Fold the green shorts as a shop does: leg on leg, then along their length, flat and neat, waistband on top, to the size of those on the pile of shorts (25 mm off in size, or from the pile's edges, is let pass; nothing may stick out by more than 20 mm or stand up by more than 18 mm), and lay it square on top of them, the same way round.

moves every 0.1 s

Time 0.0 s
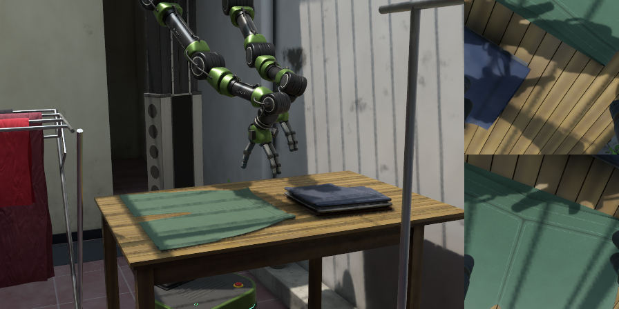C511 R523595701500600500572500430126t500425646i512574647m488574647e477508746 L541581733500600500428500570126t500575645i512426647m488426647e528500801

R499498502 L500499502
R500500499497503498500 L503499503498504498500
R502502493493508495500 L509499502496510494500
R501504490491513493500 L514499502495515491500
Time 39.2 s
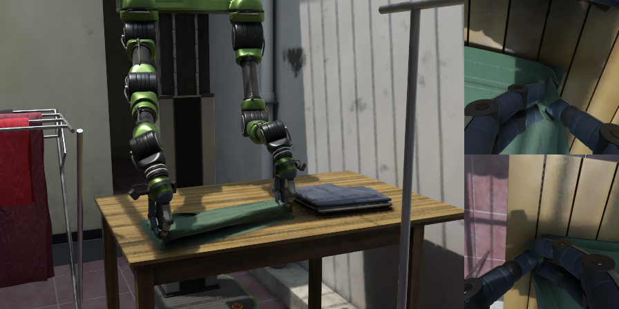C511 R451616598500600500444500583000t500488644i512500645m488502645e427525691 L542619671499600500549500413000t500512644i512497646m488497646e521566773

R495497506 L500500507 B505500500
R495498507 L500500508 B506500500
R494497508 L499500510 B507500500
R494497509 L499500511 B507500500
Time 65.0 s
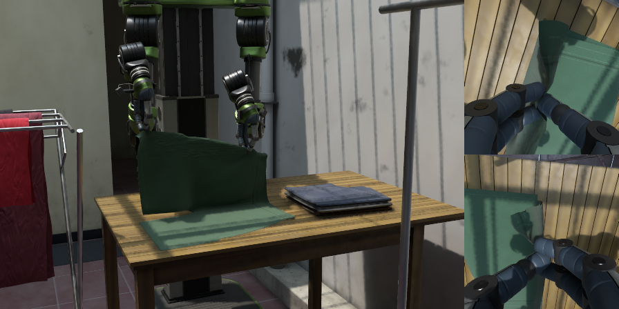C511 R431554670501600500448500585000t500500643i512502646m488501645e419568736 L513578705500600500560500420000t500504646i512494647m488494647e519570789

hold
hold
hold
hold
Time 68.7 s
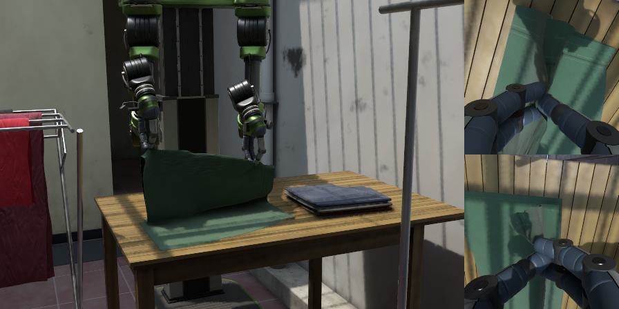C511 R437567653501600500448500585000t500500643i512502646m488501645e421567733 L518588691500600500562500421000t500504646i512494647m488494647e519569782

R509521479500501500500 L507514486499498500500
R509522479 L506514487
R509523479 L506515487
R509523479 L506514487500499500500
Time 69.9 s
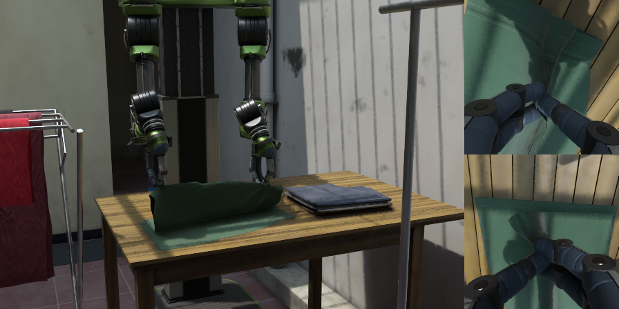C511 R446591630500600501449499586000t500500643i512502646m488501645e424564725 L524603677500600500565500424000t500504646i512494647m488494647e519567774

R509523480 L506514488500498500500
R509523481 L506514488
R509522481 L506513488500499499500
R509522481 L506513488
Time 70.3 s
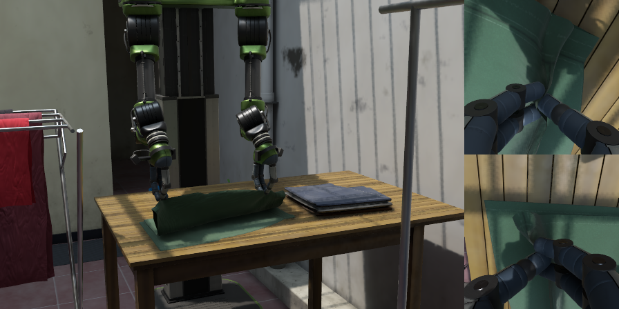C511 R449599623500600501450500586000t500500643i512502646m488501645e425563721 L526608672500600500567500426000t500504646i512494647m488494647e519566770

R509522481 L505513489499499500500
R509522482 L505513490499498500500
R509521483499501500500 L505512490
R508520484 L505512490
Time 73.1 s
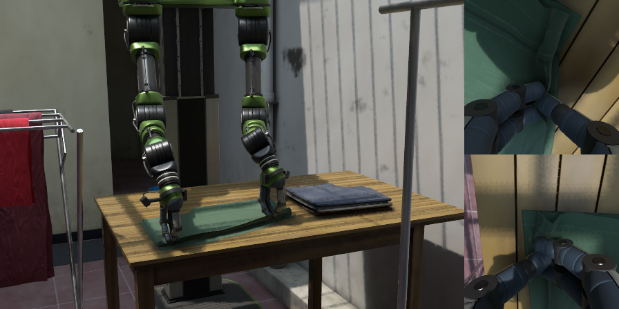C511 R457624606500600500451500587000t500500643i512502646m488501645e430552705 L531623660500600500570500428000t500504646i512494647m488494647e520562759

hold
hold
R500499501
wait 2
Rt500516489i500485491m500488493 Lt500477485i500518489m500518490
Rt500495499i500505499m500507500 Lt500499496i500499497m500499497
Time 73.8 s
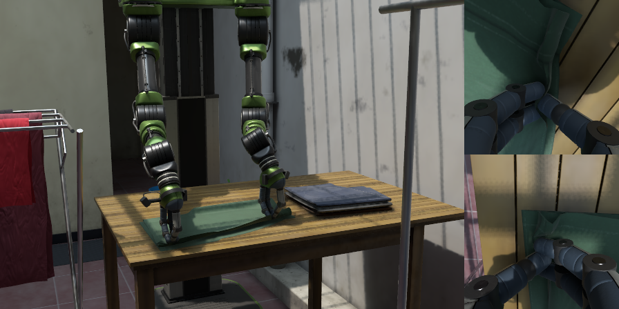C511 R457624606500600500451500587000t500500643i512502646m488501645e430552705 L531624660500600500570500428000t500504645i512494647m488494647e520562759

Rt500472503i500522501m500523502 Lt500519500i500479500m500478500
Rt500467503i500528501m500529502 Lt500532501i500472501m500472501
Rt500472502i500524501m500525502 Lt500532501i500474500m500473500
Rt500482500i500520500m500520500 Li500483500m500484500
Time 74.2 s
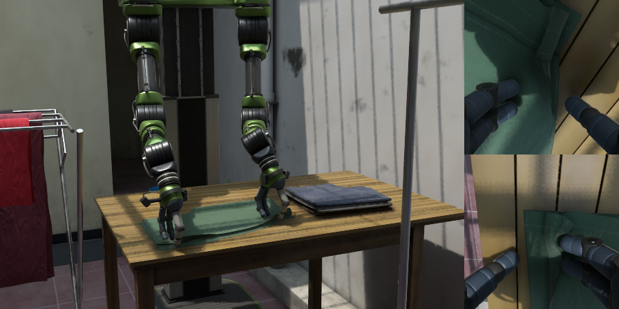C511 R457624606500600500451500587044t500468646i512528647m488529647e430552705 L531624660500600500570500428050t500535646i512468647m488467647e520562759

Rt500491500i500512500m500513500 Lt500508499i500492499
Rm500507500 Lt500502500m500497500
Rm500502500
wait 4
R500498501 L500498501
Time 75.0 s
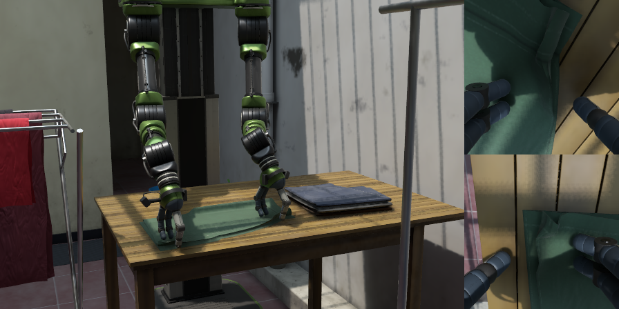C511 R457624606500600500451500587059t500461646i512538647m488538647e430553705 L531624660500600500570500428059t500539645i512463646m488462647e520562759

hold
R501497501 L500498500
L500498500
R501497501
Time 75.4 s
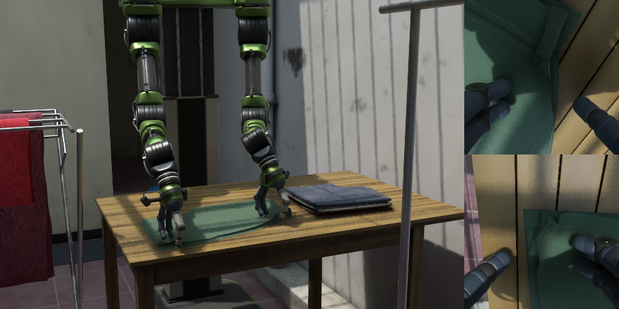C511 R457623606500600500451500587059t500461646i512538647m488538647e430552705 L531623660500600500570500428059t500539645i512463646m488462647e520562759

R500497500 L501497501
R500496500 L501496501
R500494500 L501495501
R500492501 L500493501
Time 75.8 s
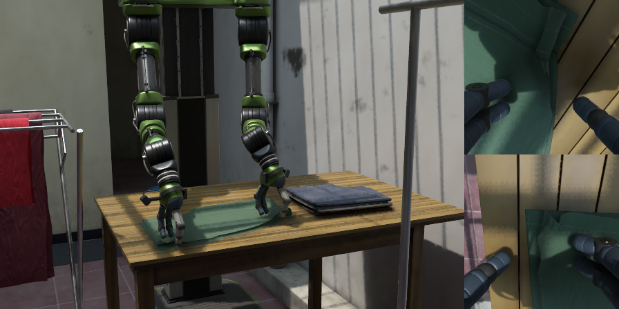C511 R457622605500600500451500587059t500461646i512538647m488538647e430552704 L531622660500600500570500428059t500539645i512463646m488462647e520562759

R500491501 L500491501
R500490502 L500490501
R500488502 L500489501
R501487502 L500488502
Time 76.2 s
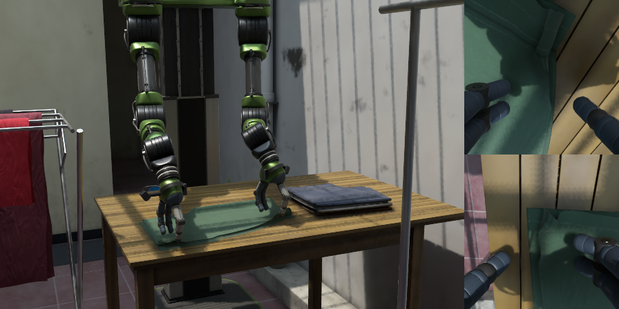C511 R457619605500600500451500587059t500461646i512538647m488538647e430553705 L531619660500600500570500428059t500539645i512463646m488462647e520562759

R500485503500499500500 L500485502500499500500
R500483504500498500500 L500483502
R499480505500497500500 L500481503
R499478506500497500500 L499479504500499500500
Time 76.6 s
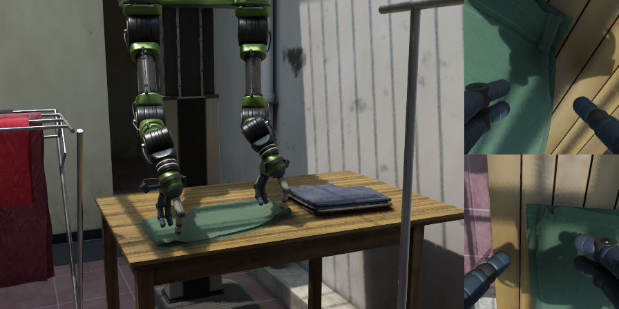C511 R457613606500600500449500586059t500461646i512538647m488538647e430554706 L531613660500600500570500429059t500539645i512463646m488462647e520562759

R499476507500496500500 L499477505500498500500
R499475508500496500500 L498475505
R499479507500496500500 L499478504500498500500
hold
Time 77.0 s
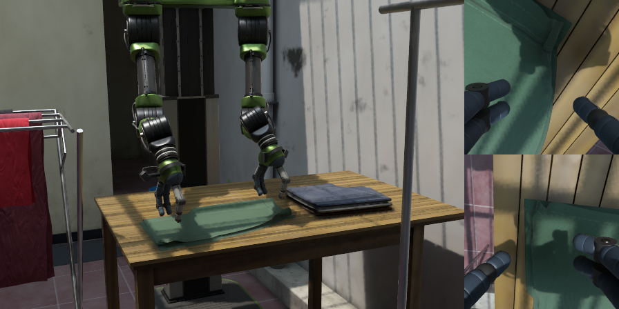C511 R457606608500600500445500583059t500461646i512538647m488538647e429555708 L530606661500600500572499431059t500539645i512463646m488462647e520562760

R499494502 L500494502
hold
hold
hold
R501499497500501501500 L503500511500503500500t500504500i500496500m500496500
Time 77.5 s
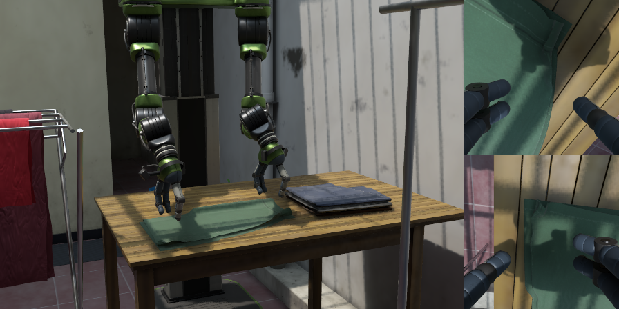C511 R456605608500600500444500583059t500461646i512538647m488538647e429555708 L530605661500600500572500431059t500539645i512463646m488462647e520562760

R502499493 L505500521500506500500t500513500i500487500m500487500
R503499489500502501500 L507501528500508501500t500520500i500479500m500480500
R502501489500502500500 L507501529500508501500t500522500i500475500m500478500
R502501489499502500500 L507502528500508500500t500522501i500475500m500475500
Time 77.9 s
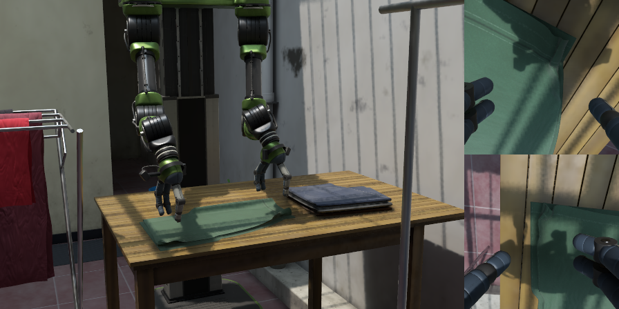C511 R457606605500600501446499584059t500461646i512538647m488538647e430553705 L532605669500600500567500426098t500558646i512442647m488443647e521565767

R502502490499502500500 L507503526500508500500
R502502491 L506503524500508500500t500510499m500491499
R502503491500502500500 L506504522500507500500
R501503492 L505504521500507500500
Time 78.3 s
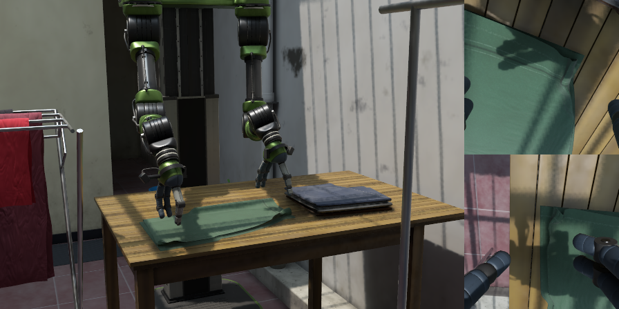C511 R458607601500600500448500585059t500461646i512538647m488538647e431550701 L534607677500600500560500420126t500574646i512426647m488426647e522568776

R501504493500502500500 L505505520501506500500
R501504494 L504505518500506500500
R501505496 L503506516500505500500
R500506496500501500500 L502508515500505500500
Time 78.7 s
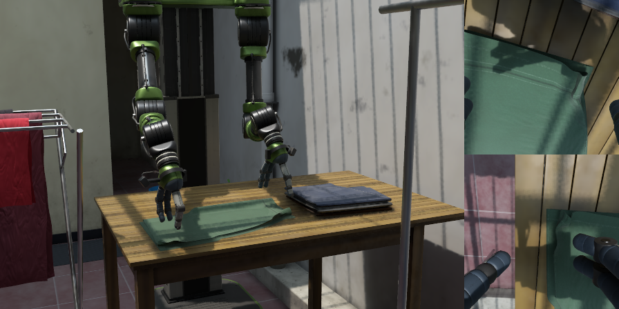C511 R458609599500600500449499586059t500461646i512538647m488538647e431548699 L536609683500600500554500416126t500575645i512426647m488426647e522569783

R500508497 L502509514500505500500
R500511497500502500500 L502512513500505500500
R500514498 L502514512500505500500
R500515499 L502516510500504500500
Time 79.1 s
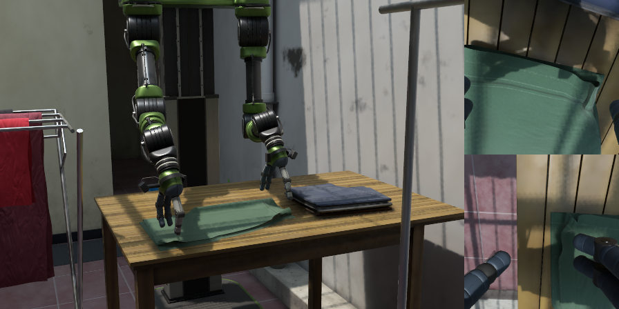C511 R458612597500600501451499587059t500461646i512538647m488538647e432546697 L536612687500600500549500413126t500575645i512426647m488426647e522570788

R500515499 L501516508500503500500
R500513500 L501514505
R500512500 L500513503
R500511500 L500512501
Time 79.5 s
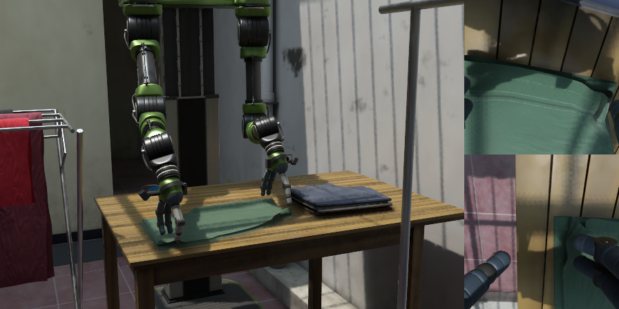C511 R458617597500600501451499587059t500461646i512538647m488538647e432544695 L537618689500600500546500411126t500575645i512426647m488426647e522570790

R500511500 L500511501
R500510500 L500510501
R501510501 L500510501
R501509501 L500510501
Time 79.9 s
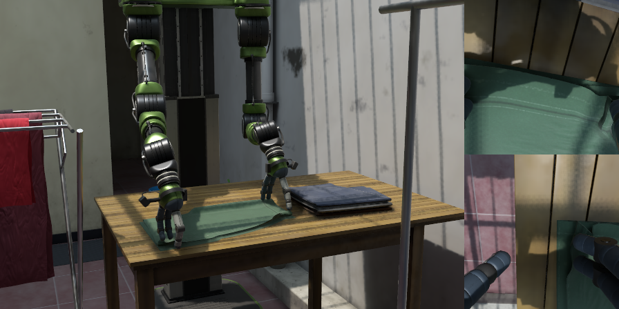C511 R458621596500600500451499587059t500461646i512538647m488538647e432543693 L537621689500600500546500411126t500575645i512426647m488426647e522570791

R501509502 L500510501
R500508501 L500509501
R500507501 L500508501
R500505501499500500500 L500506501
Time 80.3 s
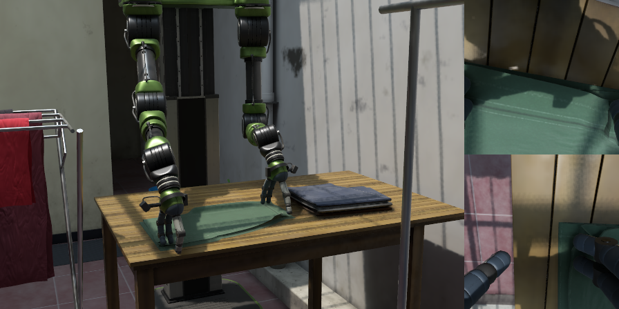C511 R458625596500600501451499587059t500461646i512538647m488538647e433541692 L537625689500600500546500411126t500575645i512426647m488426646e522570791

hold
hold
Lt500499501
Lt500498501
hold
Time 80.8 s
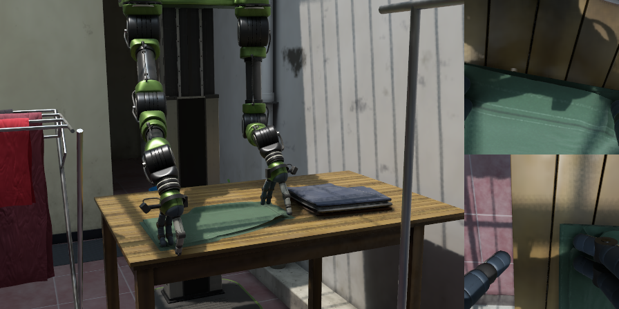C511 R458626596500600500451500587059t500461646i512538647m488538647e433541692 L537626689500600500546500411126t500576645i512426647m488426646e522570791

hold
Li500501500
R500496501 L500497501t500498501
R500491501 L500493501m500501501
R500487501 L500488501
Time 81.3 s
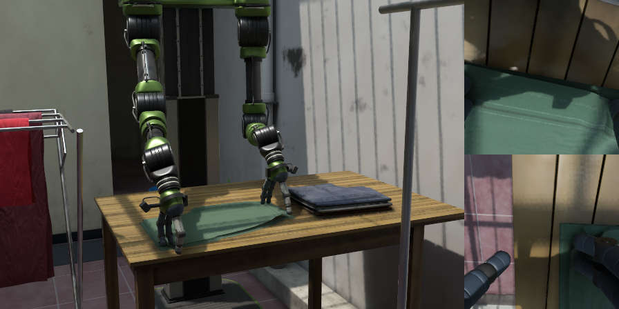C511 R458624596500600500451500587059t500461646i512538647m488538647e433541692 L537624689500600500546500411126t500575646i512426647m488426647e522570791

R500485502 L500486501
R500485502 L499486501
R500487502 L499487500t500501500
R501488502 L497489499t500501499i500499500m500500499
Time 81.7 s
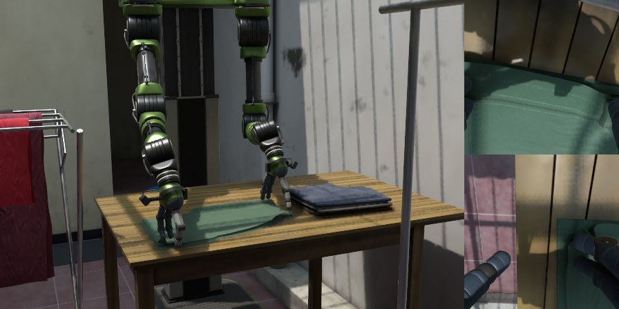C511 R458620596500600500451500587059t500461646i512538647m488538647e432544694 L536620689500600500546500411126t500575646i512427647m488427647e522570791

R502489502 L494490499
R505490503 L489491497
R507491505 L484491495m500499500
R509492506 L478492493
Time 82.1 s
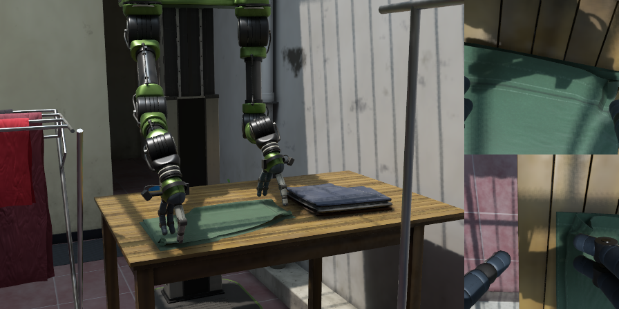C511 R460617597500600500451500587059t500461646i512538647m488538647e433545696 L532617687500600500546500411126t500575645i512425647m488426646e522570789

R511493507 L472493492
R513494508 L467494490
R514494509 L463495488
R512495508 L468496490
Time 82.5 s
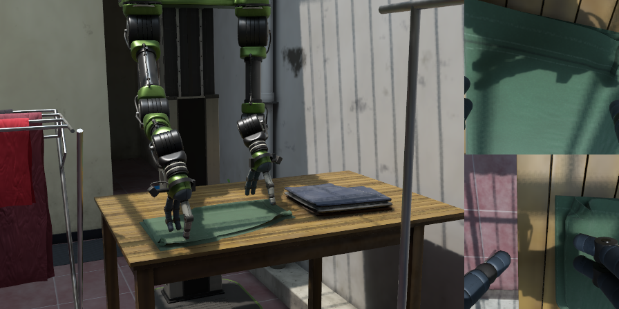C511 R463615599500600500451500587059t500461646i512538647m488538647e434546698 L523615684500600500546500411126t500575645i512425647m488426647e520570786

L479497494
hold
hold
hold
R492499508 L507499504t500495500i500505500m500504500
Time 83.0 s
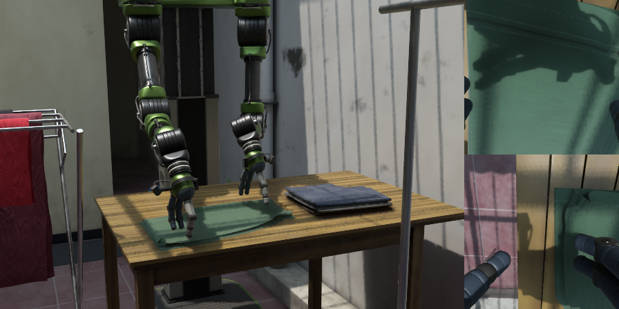C511 R465615600500600500451500587059t500461646i512538647m488538647e435547699 L518615682500600500546500411126t500575645i512425647m488426647e519569783

R484499515 L513500507t500488500i500513500m500512500
R478500520 L517500509t500488500m500511500
R477499521 L518500510t500489499i500510499m500511499
R478499520 L517500509t500489500i500511500m500511500
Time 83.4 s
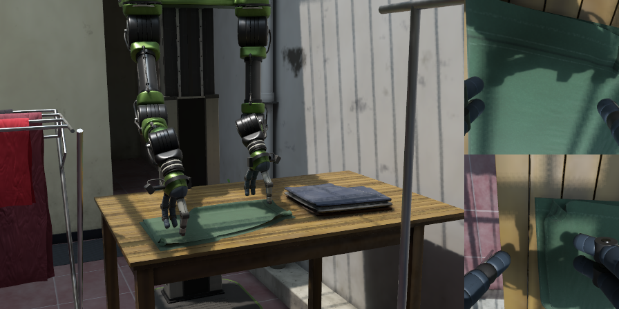C511 R459615605500600500451500587059t500461646i512538647m488538647e431553705 L522615685500600500546500411105t500561646i512439647m488439647e520570786

R479500519 L516500508t500488500i500511500m500511500
R481501518 L515501508t500487500i500512500m500512500
R482501517 L514501507t500488500i500511500m500511500
R483501516 L514501507t500489500i500512500m500512500
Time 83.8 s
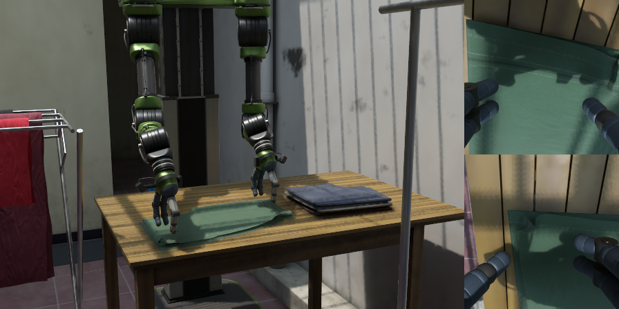C511 R453615611500600500451500587059t500461646i512538647m488538647e428558712 L528615687500600500546500411076t500546645i512453647m488453647e521570789

R484501515 L513501506t500497500i500502500m500502500
R486501513 L512502506t500487498i500509499m500509499
R487501512 L510502505t500498500i500502500m500502500
R489501509 L509502505t500488498i500510499m500510499
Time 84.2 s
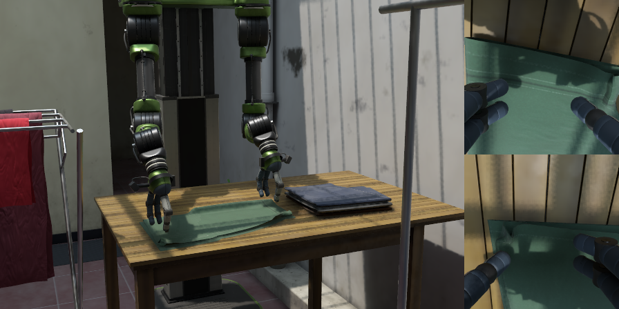C511 R447616616500600500451500587059t500461646i512538647m488538647e425560717 L532616689500600500546500411057t500536645i512462646m488461646e521570790

R491502508 L508502504t500503501i500501500m500501500
R493503507 L507504504
R494505506 L506505503
R494508506 L506508503
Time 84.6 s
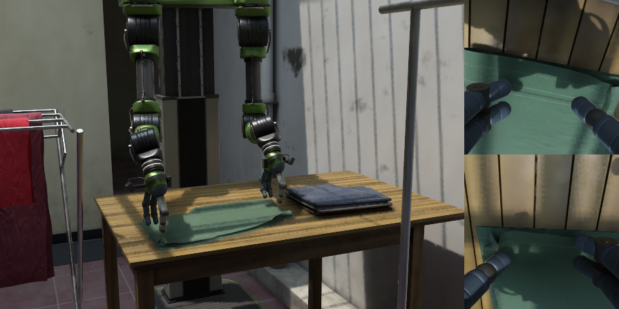C511 R445617618500600500451500587059t500461646i512538647m488538647e424562719 L534617689500600500546500411057t500537646i512464646m488463646e522570791

R494510505 L506510502
R495512505 L506512501
R496512504 L506513500
R497511504 L505511499
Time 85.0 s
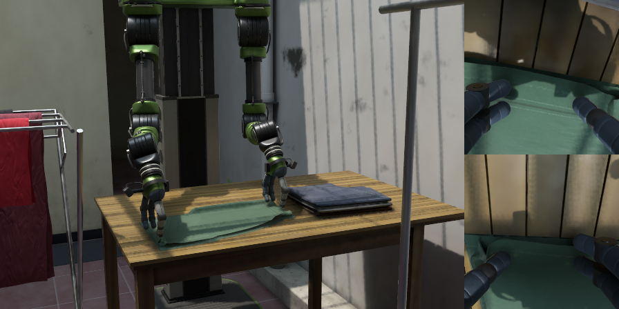C511 R443621619500600500451500587059t500461646i512538647m488538647e423562721 L536621690500600500546500411058t500539646i512463646m488463646e522570791

R498509502 L504509498
R500506500 L503506497
R501504498 L503505496
R503503495 L503503493
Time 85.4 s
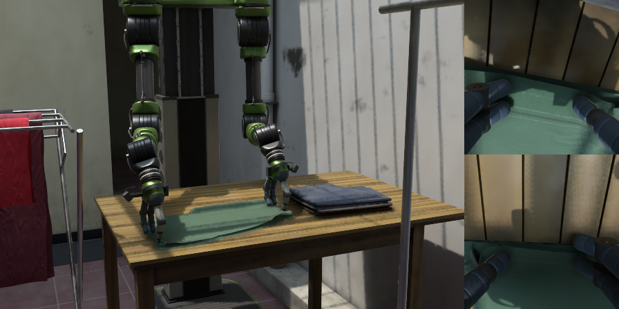C511 R442624619500600500451500587059t500461646i512538647m488538647e423562720 L537624688500600500546500411058t500539646i512463646m488463646e522570790

R504502492 L504502491
R505501490 L504501490
R505500490 L505501490
R504500490 L505501489
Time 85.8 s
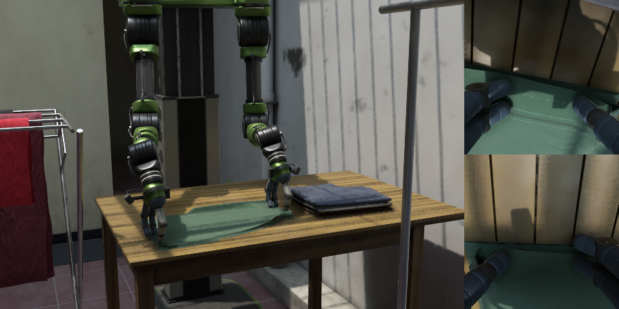C511 R444625616500600500451500587059t500461646i512538647m488538647e424561717 L539625685500600500546500411059t500538646i512463646m488462646e522570787

R504499490 L505501489
R504500490 L505500489
R505499490 L505500489
R505499490 L505500489
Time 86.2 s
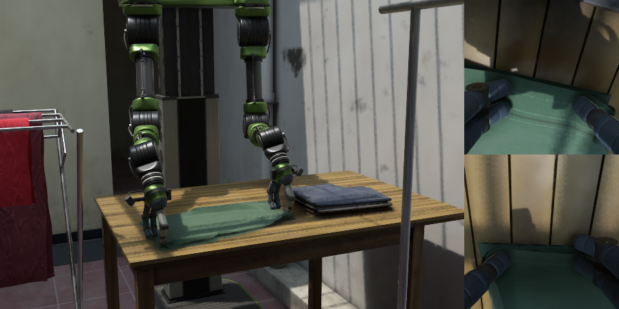C511 R445625612500600500451500587059t500461646i512538647m488538647e425558713 L540625681500600500546500411059t500538646i512463646m488462646e523569783

R504500490 L506500488
R504499490 L506500489
R504500490 L506500489
R505499490 L505500490
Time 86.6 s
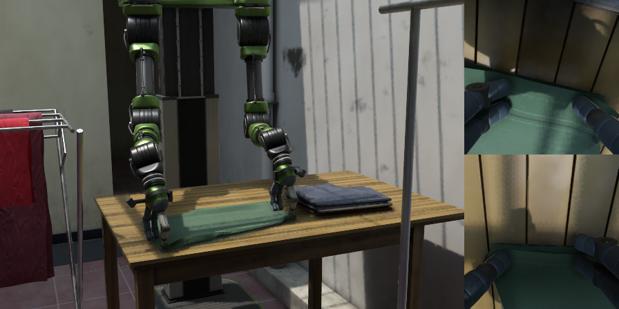C511 R447625609500600500451500587059t500462646i512538647m488538647e426556709 L542625677500600500546500411059t500538646i512463646m488462646e524568778

R504499491 L504500491t500501500m500501501
R504499491t500499499 L504500491
R504499492 L504500491t500501499
R504499492 L504500492
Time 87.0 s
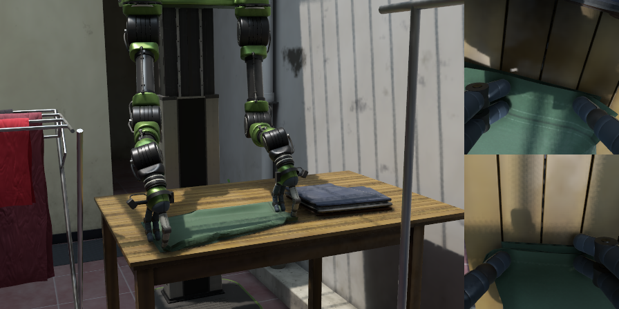C511 R448625605500600500451500587059t500462645i512538647m488538647e427553705 L543625673500600500546500411059t500539645i512463646m488461647e524567775

R504499492 L504500493
R503497494 L503498493t500501500
R503494495 L502495494
R503489496t500498501 L501491495m500502499
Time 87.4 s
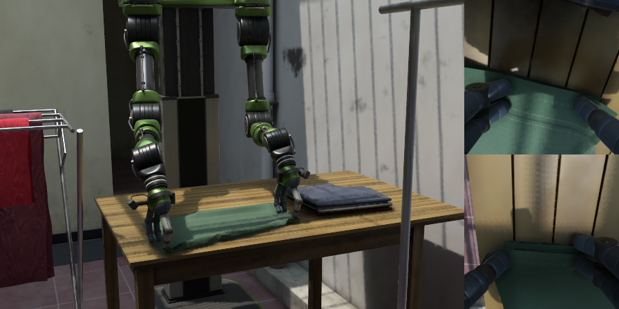C511 R449625603500600500451500587059t500462645i512538647m488538647e427551702 L544625671500600500546500411060t500539645i512463646m488461647e525567772

R504486497 L501486496m500502499
R504482498t500500501 L500482496t500500501
R503480498t500501500 L500480497m500499500
R502485499 L500485498
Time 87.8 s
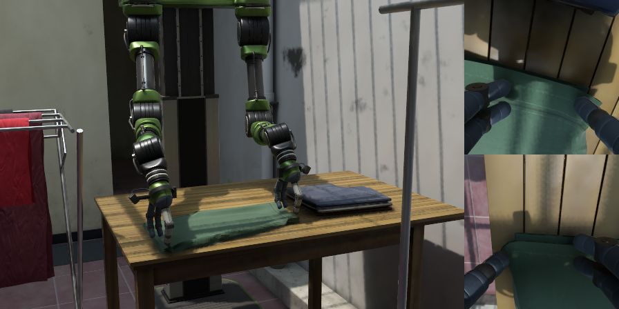C511 R450620601500600500451500587060t500460646i512538647m488538647e428550701 L545620669500600500546500411059t500540646i512463646m488463646e525566771

R501491500 Lt500499500
hold
L500499501
hold
hold
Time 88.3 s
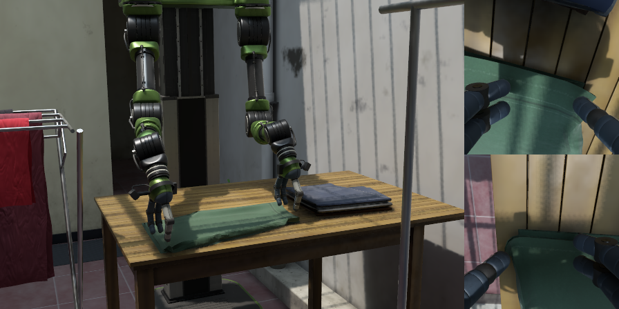C511 R450618601500600500451500587060t500461645i512538647m488538647e428550701 L545618669500600500546500411059t500539646i512463646m488463647e525566770

R502498508501500500500
R505497515503500501500
R507497520504500502500
R507497520504500502500
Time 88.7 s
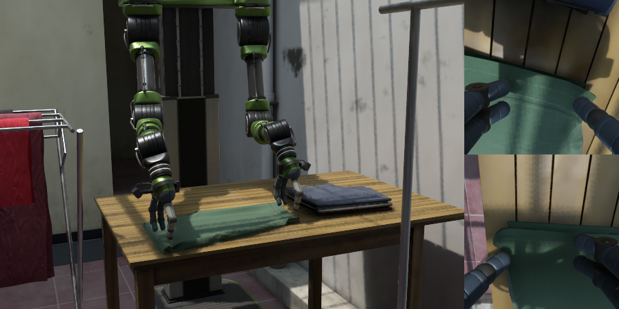C511 R452617604499600502451497587060t500461645i512538647m488538647e428552703 L545618669500600500546500411059t500539646i512463646m488463647e525566770

R506498517503500501500
R505499515503500501500
R504499511503500501500
R503499507503500501500
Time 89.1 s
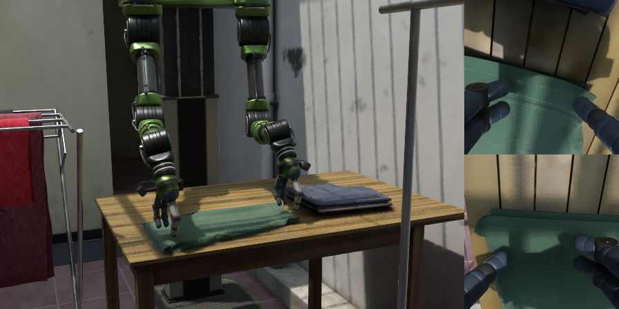C511 R454617610497600507451493587060t500461645i512538647m488538647e429554706 L545618669500600500546500411059t500539646i512463646m488463647e525566770

R502501504503500501500
R501504502503500501500
R500507501
R500510501502500501500
